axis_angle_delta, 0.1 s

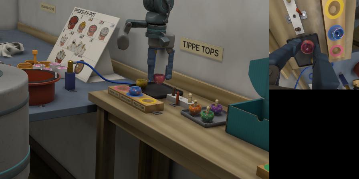R 641 -130 71, -1 1 -100, -65 76 1, 40. Camera -554 -955 442, 77 58 -28, 61 -79 5

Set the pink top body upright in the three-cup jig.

position: -2.1 2.6 1.2; rotation: -0.61 0.79 -0.06 0.1; gripper: 3.0
